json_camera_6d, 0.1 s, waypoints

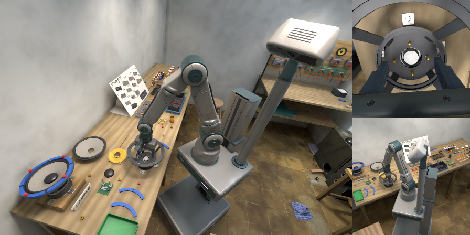R -174 211 943, -11 78 61, -97 -22 12, 71. Base. Camera 848, 10 -78 -62
{"arm": {"position": [-0.174, 0.211, 0.943], "rotation": [-0.225, 0.582, -0.782, -0.969, -0.220, 0.115], "gripper": 0.071}, "base": [0.000, 0.000, 0.000]}

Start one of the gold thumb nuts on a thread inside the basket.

{"arm": {"position": [-0.179, 0.180, 0.907], "rotation": [-0.212, 0.585, -0.783, -0.972, -0.212, 0.105], "gripper": 0.071}, "base": [0.000, 0.000, 0.000]}
